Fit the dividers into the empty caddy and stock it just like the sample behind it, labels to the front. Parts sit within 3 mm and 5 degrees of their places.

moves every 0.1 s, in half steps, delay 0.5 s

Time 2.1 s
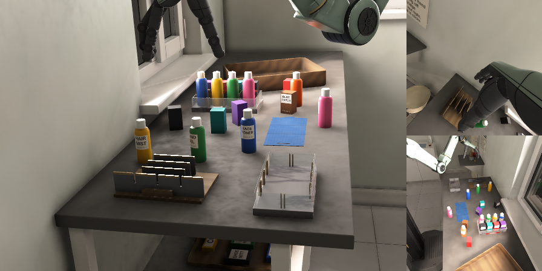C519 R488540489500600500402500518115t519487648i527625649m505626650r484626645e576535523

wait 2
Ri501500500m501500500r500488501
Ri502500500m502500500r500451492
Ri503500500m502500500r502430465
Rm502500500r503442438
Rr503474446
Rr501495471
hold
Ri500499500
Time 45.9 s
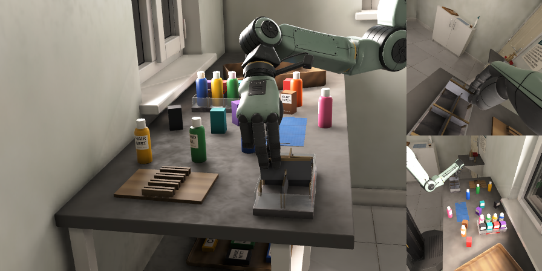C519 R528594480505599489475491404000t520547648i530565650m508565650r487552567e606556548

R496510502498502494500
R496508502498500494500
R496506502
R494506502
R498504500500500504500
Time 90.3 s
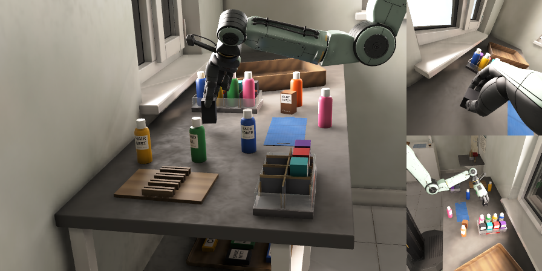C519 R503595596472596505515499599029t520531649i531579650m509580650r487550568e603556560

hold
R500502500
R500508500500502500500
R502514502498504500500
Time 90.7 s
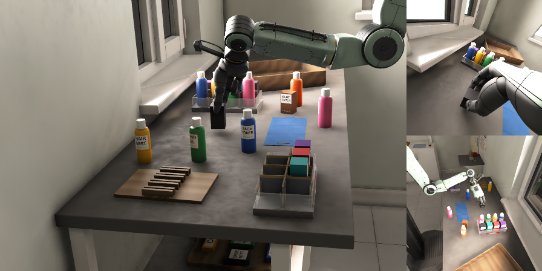C519 R506598595473596505518500598029t520531649i531579650m509580650r487552567e605556559

R502516502
R500514500
hold
hold
R500502500
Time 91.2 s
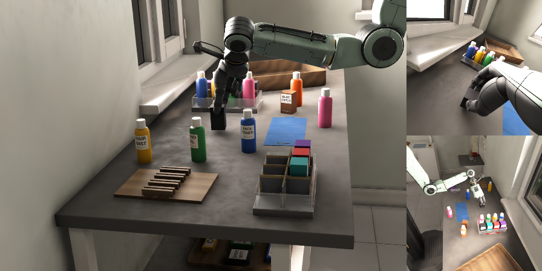C519 R506600595474596505519501598029t520531649i531579650m509580650r487552567e605556559

hold
Rt500508499i500496499m499497499
Rt500503500i500499500m500499500
Rt500499500i500501500m500501500
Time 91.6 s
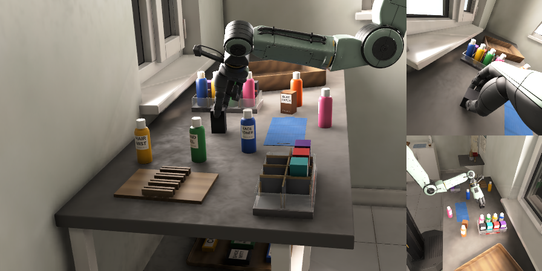C519 R506602595473596504519501598029t520531649i531579650m508580650r487552567e605556559

hold
Ri500501500m500501500
Rt500499500i500501500m500501500
Rt500497500i500503500m500503500
Rt500493500i500507500m500507500r500498503
Ri500507500r500497507
Rt500497500r500497508
Rm500502500r500499507
Rr500499505
R500496500
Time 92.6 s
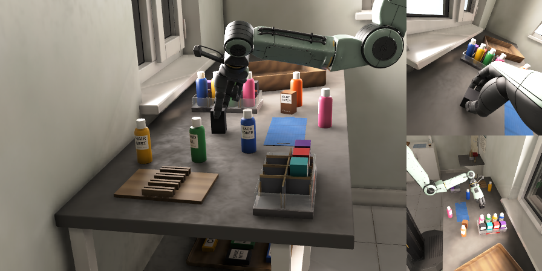C519 R506602595474596504519501598036t519527649i531583650m508583650r487552567e605556559

R500478500500498500500r500500502
R500462500500492500500
R500468502500472498500
R500484504500450496500
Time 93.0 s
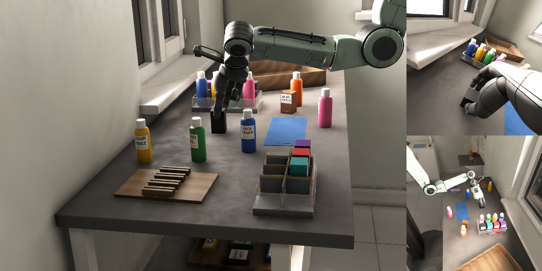C519 R506602595474596504519501598047t519523649i531589650m509589650r487549577e605556559

R500492504500442496500
R500494502500440496500
R498494502502440496500
R498494502502440496500
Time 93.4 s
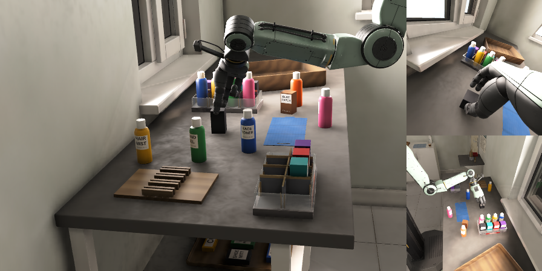C519 R506596594473596503513501599047t519523649i531589650m509589650r487548579e607557560

R498494502502440496500
R498494502502440496500
R498494502504440498500
R498494502504440498500
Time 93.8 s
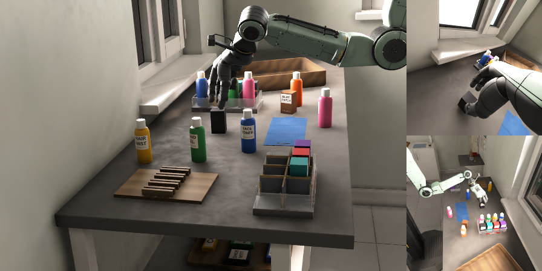C519 R506595595479597492469501595047t519523649i531589650m509589650r487549579e615559561

R498496500504440498500
R498496500504440498500
R498496500504440498500
R498494500504440498500
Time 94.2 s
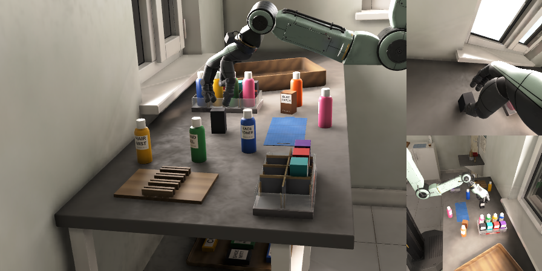C519 R506593595488598486429501571047t519523649i531589650m509589650r487549579e618559563

R498494500506440500500
R500496500506440500500
R500496498504440500500
R498494500504440500500
